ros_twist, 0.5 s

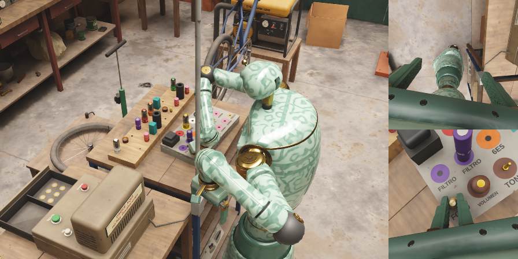R 374 -70 72, 44 -34 -83, -61 -79 0, 15. L 150 452 334, 0 -1 -100, 90 -43 1, 110. Base. Camera -83 1302 1390, 24 -73 -64, -95 -31 0

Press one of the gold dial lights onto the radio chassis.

right_twist: {linear: {x: -0.004, y: 0.003, z: 0.016}, angular: {x: 0.00, y: 0.00, z: 0.00}}
right_gripper: {position: 0.000}
left_twist: {linear: {x: 0.000, y: 0.000, z: 0.000}, angular: {x: 0.00, y: 0.00, z: 0.00}}
left_gripper: {position: 0.110}
cmd_vel: {linear: {x: 0.000, y: 0.000}, angular: {z: 0.000}}
